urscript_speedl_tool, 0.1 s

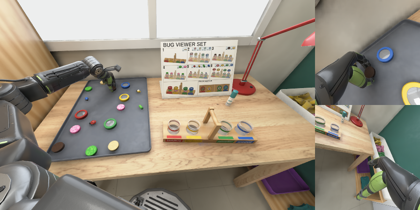R 498 273 -76, 0 100 0, 47 0 88, 96, tips 15 -12 123, 21 106 124, 4 106 125, -13 107 122, -28 104 102. L -285 433 594, 1 100 0, 11 0 -99, 36, tips 15 -19 125, 24 -70 126, 6 -70 125, -10 -40 66, -22 -39 60. Base. Head 20 45. Camera 1192, 0 71 71, 100 0 0

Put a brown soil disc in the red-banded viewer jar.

speedl(in_tool([0.000, 0.000, 0.000, 0.00, 0.00, 0.00]), a=5) # right
rq_move(0) # right
set_thumb([0.000, 0.000, 0.000]) # right
set_index([0.000, 0.000, 0.000]) # right
set_middle([0.000, 0.000, 0.000]) # right
set_ring([0.000, 0.000, 0.000]) # right
set_little([0.000, 0.000, 0.000]) # right
speedl(in_tool([-0.001, -0.004, -0.012, 0.00, 0.00, 0.00]), a=5) # left
rq_move(202) # left
set_thumb([0.000, 0.000, 0.000]) # left
set_index([0.000, 0.000, 0.000]) # left
set_middle([0.000, -0.009, -0.004]) # left
set_ring([0.000, 0.000, 0.000]) # left
set_little([0.000, 0.000, 0.000]) # left
set_base([0.000, 0.000, 0.00])
set_head([0.00, 0.00])
